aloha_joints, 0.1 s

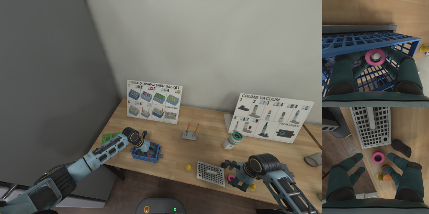R joints -39 35 16 124 37 -87 34, 257 -376 267, 0 0 -100, 90 -44 0, 52, tips 19 -34 131, 19 34 131, -19 34 131, -19 -34 131. L joints 23 27 -53 85 57 -69 115, 398 66 211, -8 -40 -91, -18 -89 41, 26, tips 19 21 130, 19 -21 130, -19 -20 130, -19 20 130. Torso joints 841. Base. Head 0 47. Camera 131 -1 926, 68 0 -73, 0 -100 0
[0.404, 0.476, -0.922, 1.479, 1.001, -1.197, 2.001, 0.23, 0.019, 0.021, 0.130, 0.019, -0.021, 0.130, -0.019, -0.020, 0.130, -0.019, 0.020, 0.130, -0.682, 0.614, 0.272, 2.159, 0.642, -1.513, 0.590, 0.47, 0.019, -0.034, 0.131, 0.019, 0.034, 0.131, -0.019, 0.034, 0.131, -0.019, -0.034, 0.131, 0.841, 0.000, 0.000, 0.000, 0.000, 0.820]

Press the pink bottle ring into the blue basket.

[0.404, 0.475, -0.922, 1.477, 1.001, -1.197, 2.000, 0.10, 0.019, 0.019, 0.129, 0.019, -0.017, 0.129, -0.019, -0.016, 0.129, -0.019, 0.016, 0.129, -0.676, 0.617, 0.274, 2.086, 0.651, -1.461, 0.545, 0.37, 0.019, -0.026, 0.130, 0.019, 0.022, 0.129, -0.019, 0.022, 0.129, -0.019, -0.022, 0.129, 0.841, 0.000, 0.000, 0.000, 0.002, 0.820]
